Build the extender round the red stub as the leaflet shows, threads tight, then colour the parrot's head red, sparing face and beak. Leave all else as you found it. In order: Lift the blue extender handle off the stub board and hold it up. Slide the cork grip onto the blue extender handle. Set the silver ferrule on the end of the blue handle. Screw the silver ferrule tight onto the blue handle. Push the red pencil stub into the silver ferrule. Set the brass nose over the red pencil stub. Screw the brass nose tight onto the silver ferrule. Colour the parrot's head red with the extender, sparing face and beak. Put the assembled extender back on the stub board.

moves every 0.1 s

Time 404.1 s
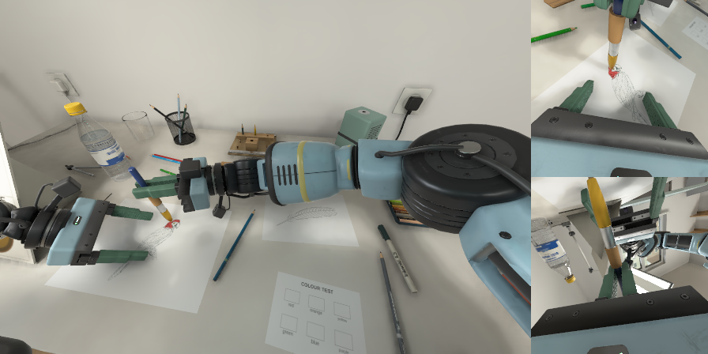C543 R438564310403496476524500403010e553535288 L436590303573563526533501406088e351535228

R502501503
R503501502
R505501501
R505501500e503496500
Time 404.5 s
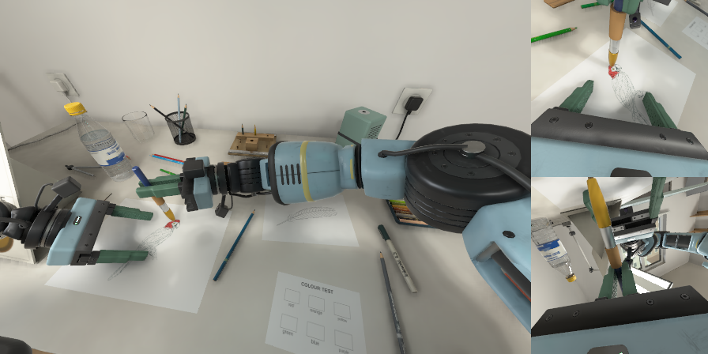C543 R440564310403496476524500403010e554535288 L436590303573563526533501406088e351535228

R505501499
R503501498
R503501498
R503501500
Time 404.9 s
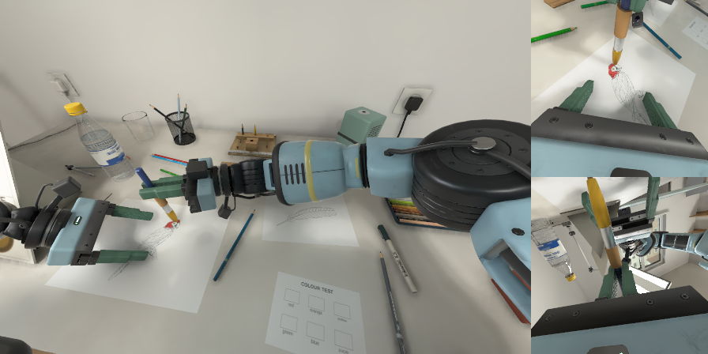C543 R442564309403496476524500403010e556534288 L436590303573563526533501406088e351535228

R503500502
R501499503
R499497501
R492497497
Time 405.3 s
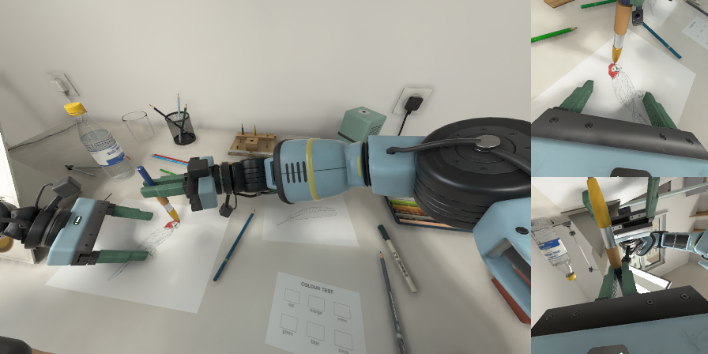C543 R442563309403497476524500403010e556534288 L436590303573563526533501406088e351535228

R486499493
R483500492
R484501493
R490502497
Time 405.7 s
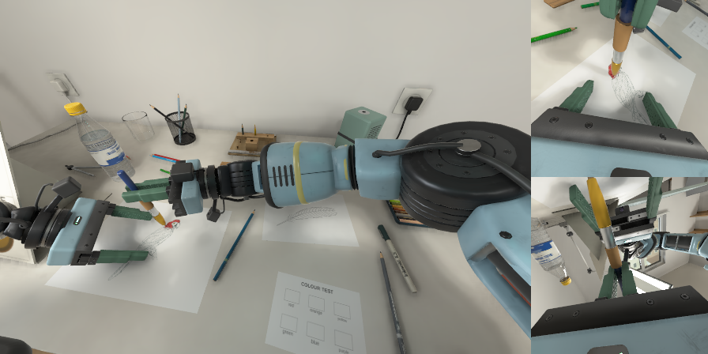C543 R435563306403497476524500403010e552535288 L436590303573563526533501406088e351535228

R496503499
hold
R500502500
R502501500
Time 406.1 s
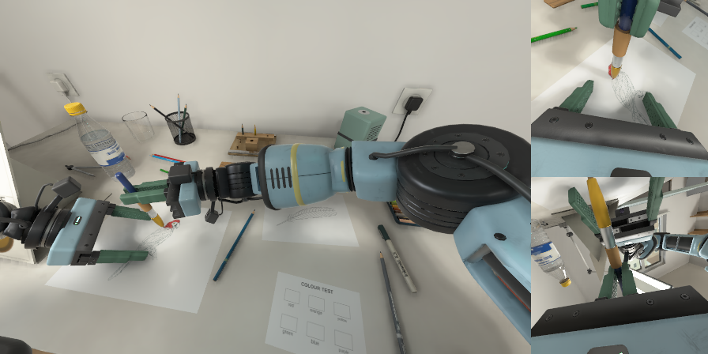C543 R435564306403496476524500403010e551535288 L436590303573563526533501406088e351535228

R503501500
R504501501
R504501500
R503501500
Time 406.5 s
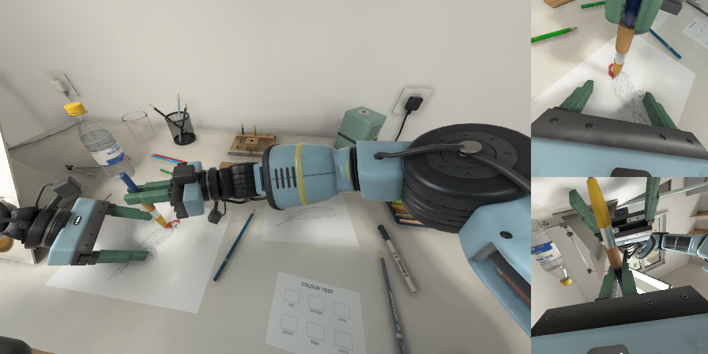C543 R436564306403496476524500403010e553535288 L436590303573563526533501406088e351535228

R502501501
R501499501
R500497501
R497497501
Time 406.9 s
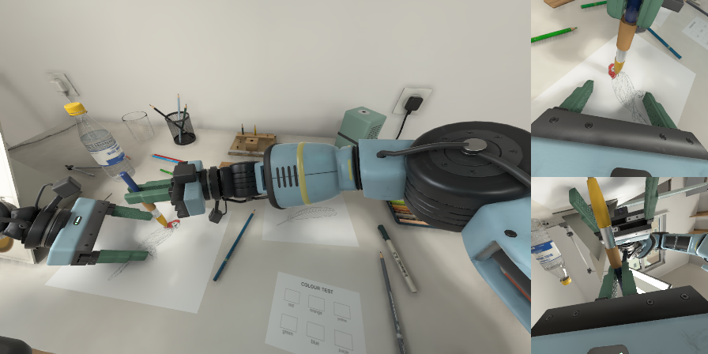C543 R437563306403497476524500403010e554535288 L436590303573563526533501406088e351535228

R496499501
R497501501
R499503501
R499503500
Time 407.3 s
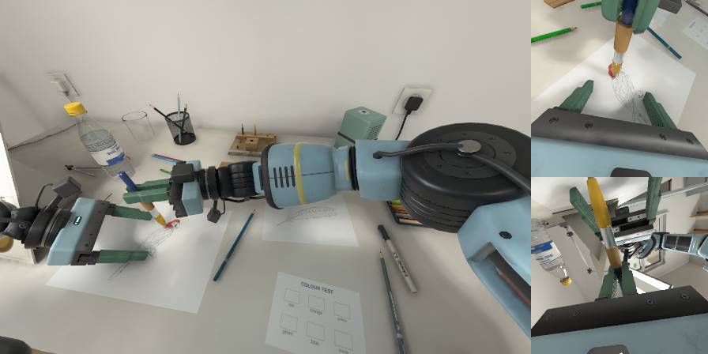C543 R436564306403497476524500403010e553535288 L436590303573563526533501406088e351535228

R499502500
R501501500
R502501501
R503501501
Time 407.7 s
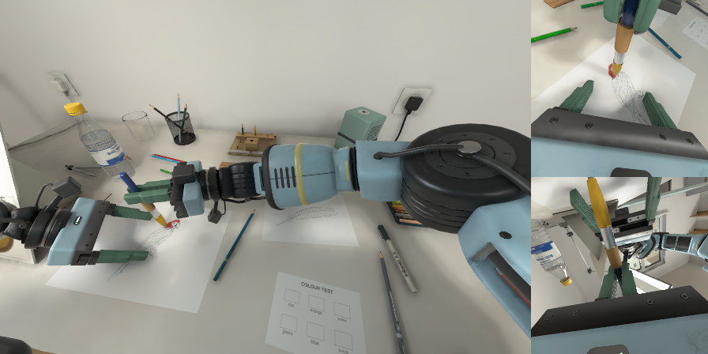C543 R436564306403496476524500403010e553535288 L436590303573563526533501406088e351535228

R503501500
R504501500
R505501500
hold
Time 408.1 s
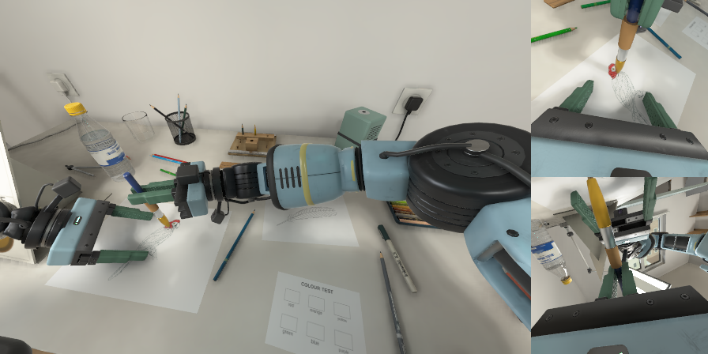C543 R438564306403496476524500403010e555535288 L436590303573563526533501406088e351535228

R501501500
hold
hold
R502501500
R504500500
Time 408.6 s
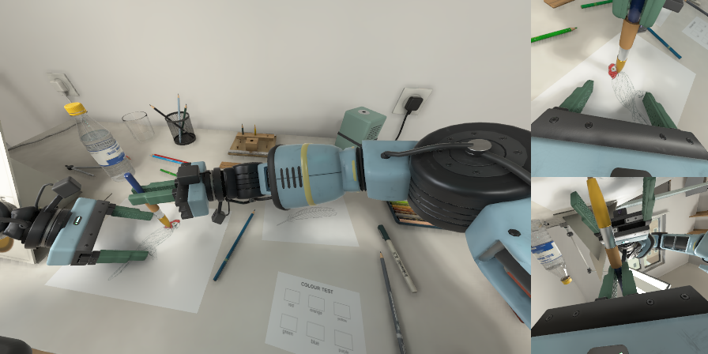C543 R439564306403496476524500403010e556535288 L436590303573563526533501406088e351535228

R503498501
R500497501
hold
hold
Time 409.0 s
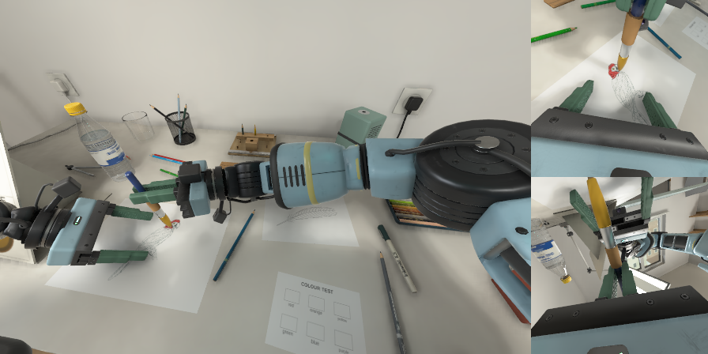C543 R439563306403497476524500403010e556534288 L436590303573563526533501406088e351535228

R500499501
hold
hold
hold
hold
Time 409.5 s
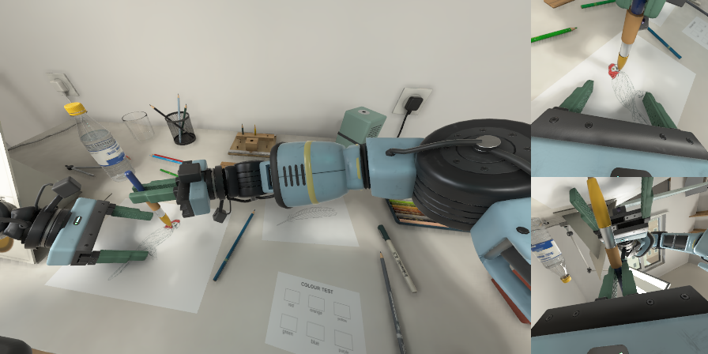C543 R439563306403497476524500403010e556534288 L436590303573563526533501406088e351535228

R500493500 L498499499
R501485501498500500500 L495491497
R508482506489504497500 L490480494e500493485
R516484513477509494500e522481497 L485472489
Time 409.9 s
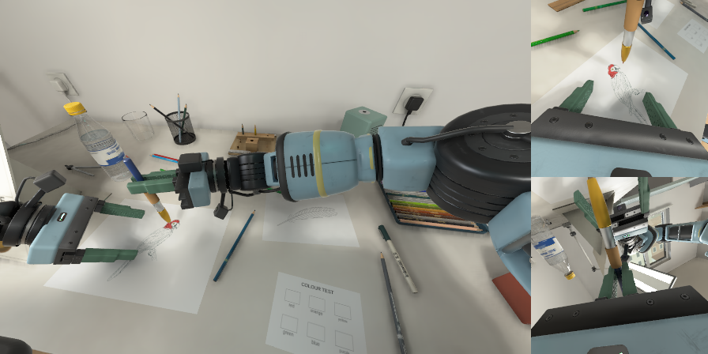C543 R442557308402497481519487403010e559530287 L433584301572564525533500406088e352533225

R525490521465514493500e530486497 L478467482
R531497526456518494500e536492496 L473467477
R533499528453519498500e538499495 L473480477
R532501528454519501500e537509495 L478495481
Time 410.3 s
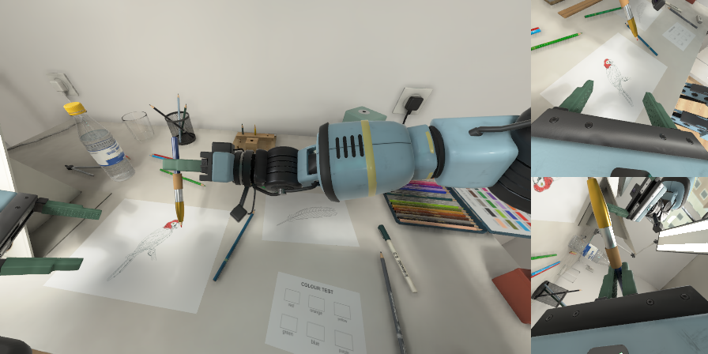C543 R455555319400500510493429430010e574526286 L421573291572564525533500406088e353526208

R525502523463515503500e530515496 L487502490
R517502518472512504500e521516497
R513502517477511504500e516521498
R513501517478510504500e513518498
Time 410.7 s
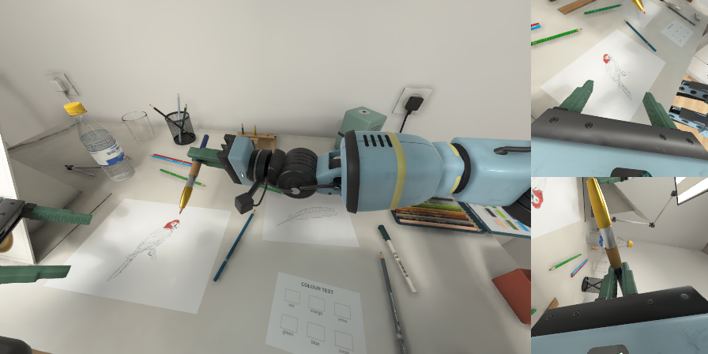C543 R463556327404502529488406468010e584533284 L419574290572564525533500405088e354525204

R514502519475511507500e507501498
R514503523472514510500e502487498
R514503526470516512500
R515505532465519516500
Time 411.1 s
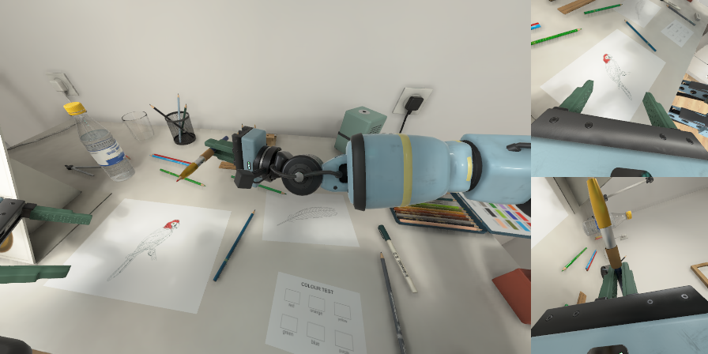C543 R469557337412504547503401512010e586531283 L419574290572564525533500405088e354525204

R516507539461522521500
R516508543461523525500
R515510543462524528500
R514510543465525532500
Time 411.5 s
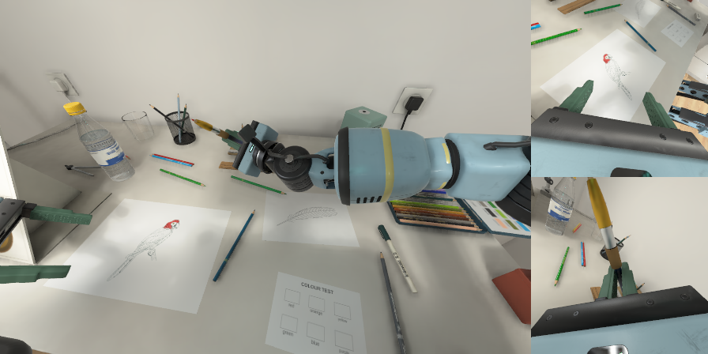C543 R476560356431507572550432554010e581532285 L419574290572564525533500405088e354525204

R514509543468525534500
R514509542472525537500
R514509541476525537500
R513513535484518527500
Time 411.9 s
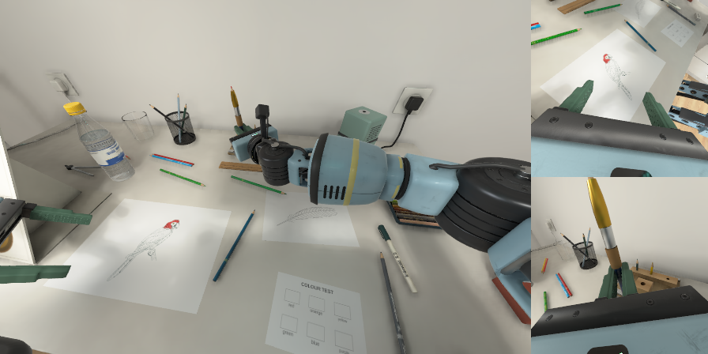C543 R482564374457510590589491544010e573546287 L419574290572564525533500405088e354525204

R510513527492510514500
R506508516498504506500
L500500499
R500500500500500500500
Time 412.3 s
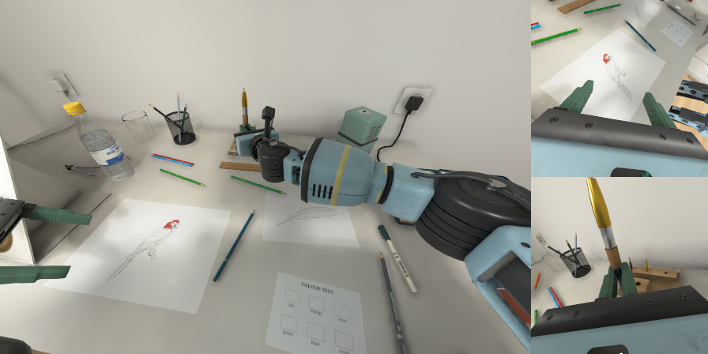C543 R484567379461510592592500539010e569551287 L419574289572564525533500405088e354525204

R500500500
hold
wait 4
R500499499
hold
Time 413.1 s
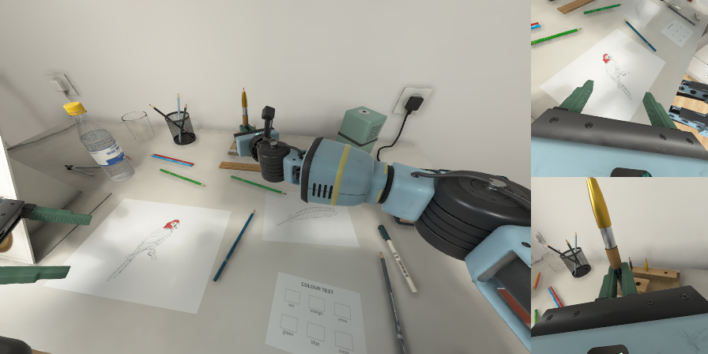C543 R484567379461510591592500539010e569551287 L419574289572564525533500405088e354525204

hold
hold
R503500508
R505500517
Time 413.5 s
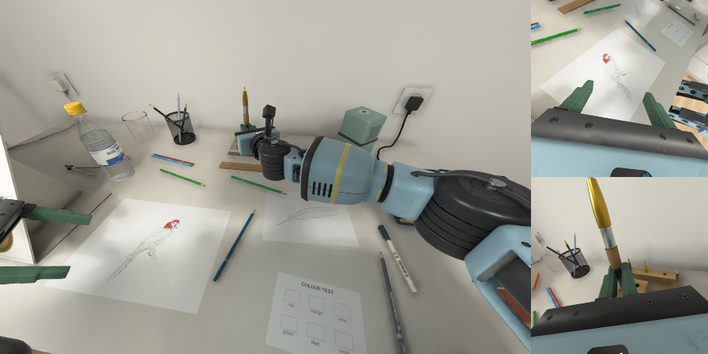C543 R484567381461510592592500539010e569551287 L419574289572564525533500405088e354525204

R506501521500500501500
R506501520
R505503515
R504504510
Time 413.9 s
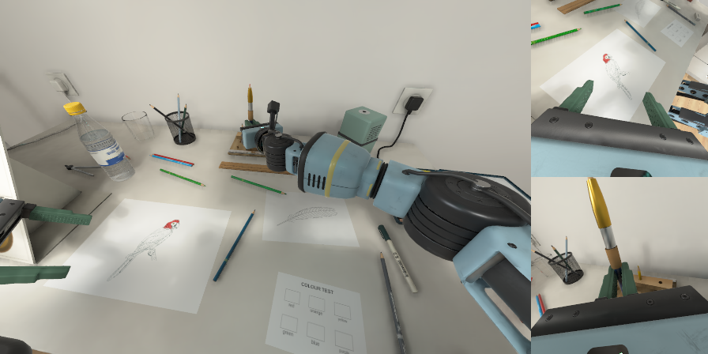C543 R487568389461510591592501539010e565552287 L419574289572564525533500405088e354525204

R501504505
hold
hold
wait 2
R501500500
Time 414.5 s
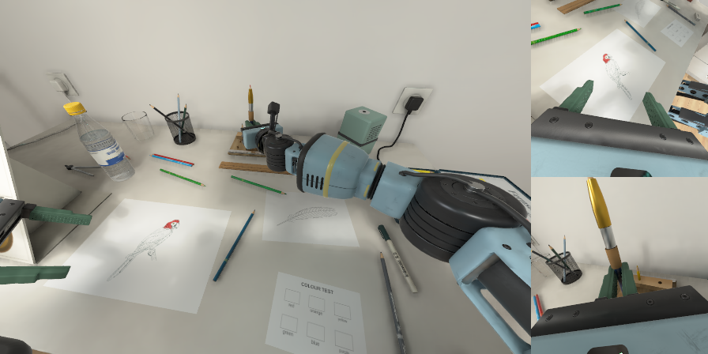C543 R487568390461510592592501539010e564553287 L419574289572564525533500405088e354525204

R501502500
R501504501
R500505501
R500506500
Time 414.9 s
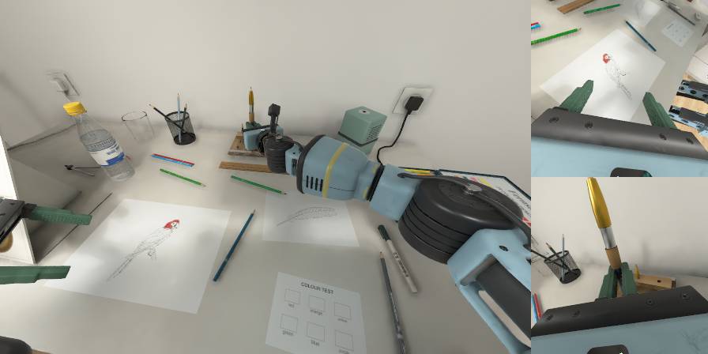C543 R487570390461510591592501539010e564554287 L419574289572564525533500405088e354525204

R500506499
R501505500
hold
hold
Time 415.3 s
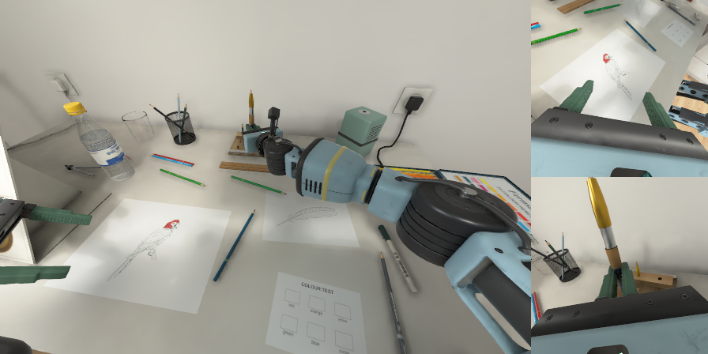C543 R487572390461510591592501540010e564555287 L419574289572564525533500405088e354525204

hold
hold
R501500500
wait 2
R501506500
R501513500
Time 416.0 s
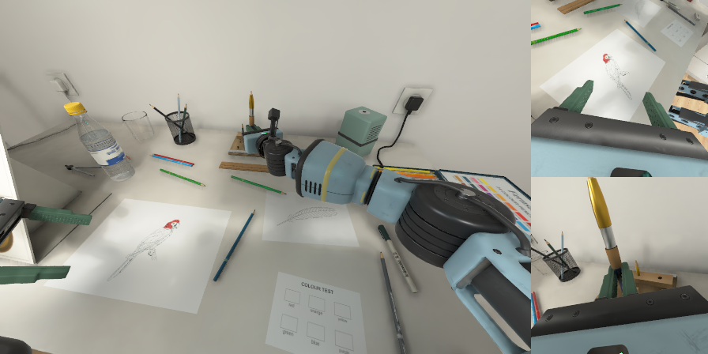C543 R487573390461509591592501539010e564556287 L419574289572564525533500405088e354525204

R501516500
R501514500
R501508500
hold
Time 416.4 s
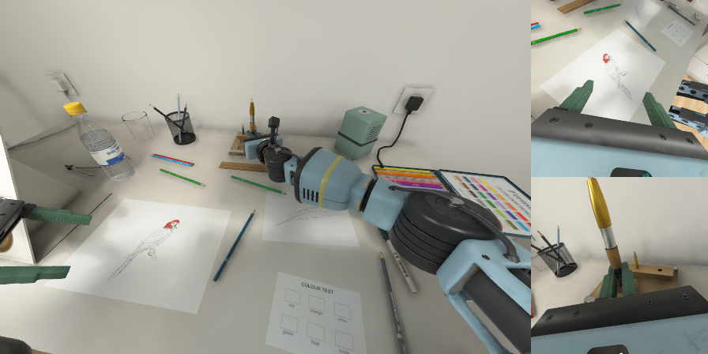C543 R487578390461509591592501539010e563560286 L419574289572564525533500405088e354525204

hold
R500500500500500500524
hold
hold
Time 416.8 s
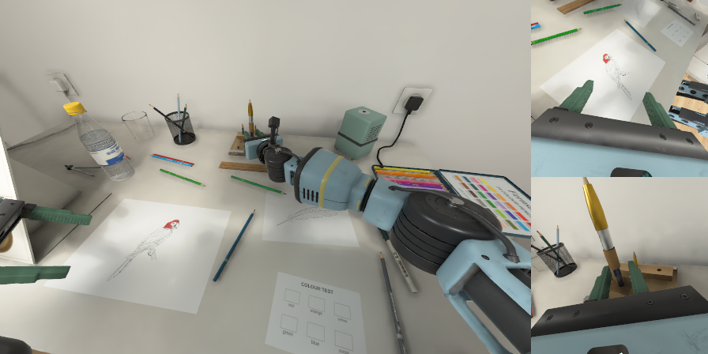C543 R487578390461510592592501539034e563560286 L419574289572564525533500405088e354525204

hold
R500500498
R505497488
R510494478e528493499
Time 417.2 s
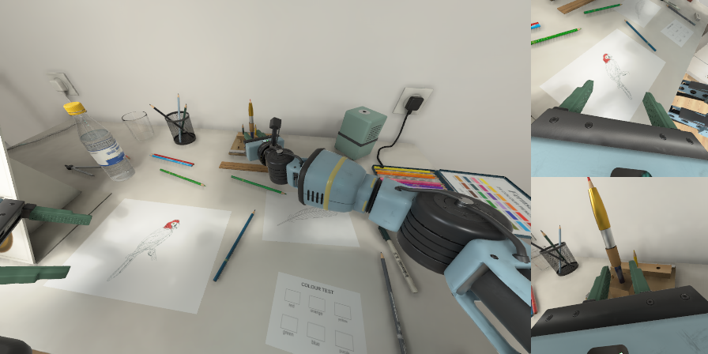C543 R489577386461509592592501539034e566559286 L419574289572564525533500405088e354525204

R512489473e532490498
R511485473e529488498
R510483477
R508483482
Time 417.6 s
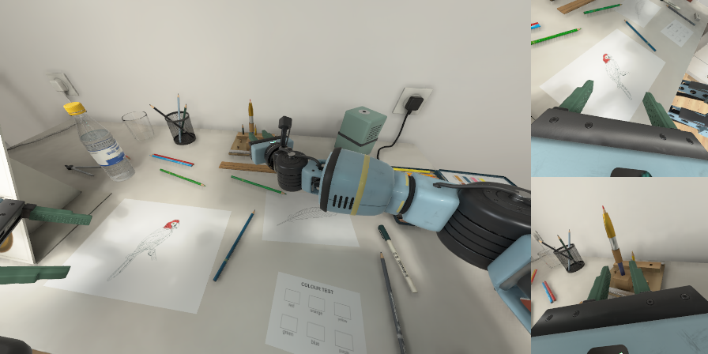C543 R494570376461509592592501539034e579554285 L419574289572564525533500405088e354525204

R504489489
hold
hold
hold
R500499500
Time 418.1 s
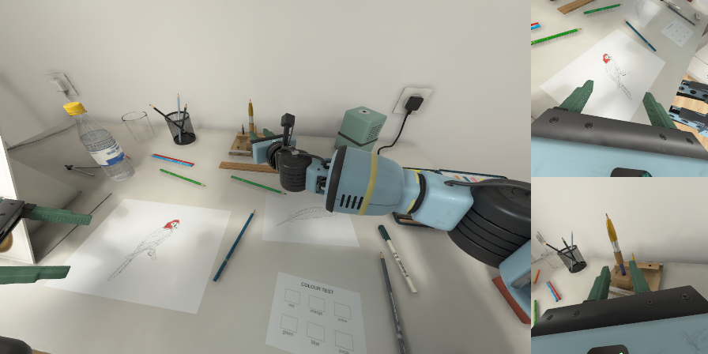C543 R494569374461510592592501539034e581553284 L419574289572564525533500405088e354525204

hold
hold
hold
hold
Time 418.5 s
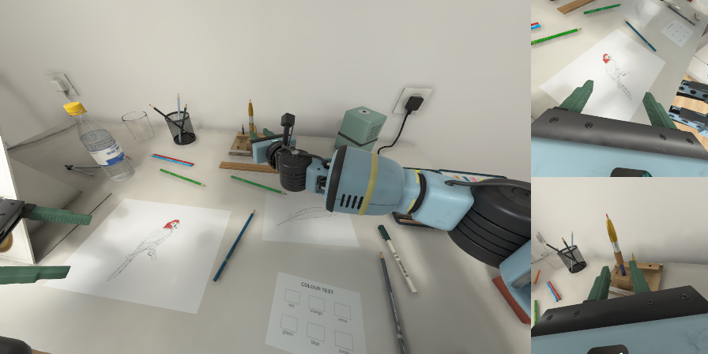C543 R494569374461510591592501539034e581553284 L419574289572564525533500405088e354525204

hold
hold
hold
hold
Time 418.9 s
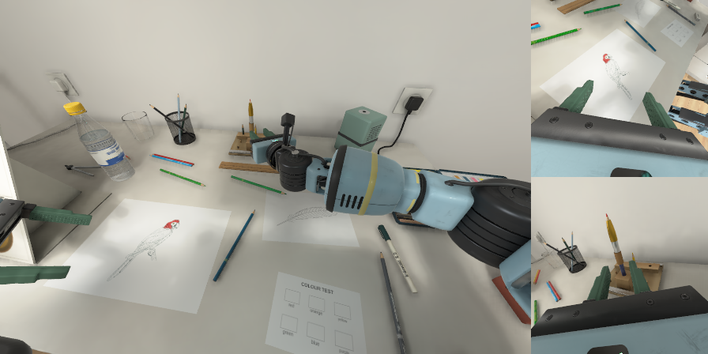C543 R494569374461510592592501539034e581553284 L419574289572564525533500405088e354525204

done
